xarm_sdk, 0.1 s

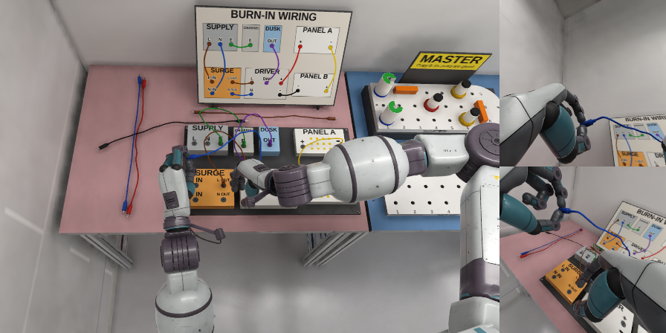R 564 44 187, -13 24 -96, 99 9 -11, 28, tips 22 34 153, 34 82 154, 9 82 154. L 660 176 306, 84 -36 -41, -51 -28 -81, 0, tips 26 -45 133, 31 -69 135, 9 -56 78. Base. Camera 216 198 1201, 38 -18 -91, -28 -96 7
right.set_servo_cartesian([563.8, 43.8, 187.4, -173.7, -14.3, 93.9])
right.set_gripper_position(199)
right.move_thumb(21.7, 33.9, 153.3)
right.move_index(33.5, 81.8, 154.4)
right.move_middle(9.0, 82.5, 154.3)
left.set_servo_cartesian([659.6, 176.2, 306.2, -116.8, -24.7, -101.2])
left.set_gripper_position(0)
left.move_thumb(25.7, -44.6, 133.3)
left.move_index(30.6, -69.1, 135.0)
left.move_middle(8.9, -55.6, 78.3)
base.move(0.0, 0.0, 0.0)

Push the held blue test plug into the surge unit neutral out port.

right.set_servo_cartesian([572.0, 61.4, 234.2, -163.8, -17.9, 80.8])
right.set_gripper_position(201)
right.move_thumb(21.8, 34.1, 153.3)
right.move_index(33.5, 81.5, 154.4)
right.move_middle(9.0, 82.2, 154.2)
left.set_servo_cartesian([659.7, 176.4, 305.1, -116.9, -24.7, -101.2])
left.set_gripper_position(2)
left.move_thumb(26.5, -54.4, 129.4)
left.move_index(29.7, -57.3, 126.2)
left.move_middle(8.9, -55.6, 78.2)
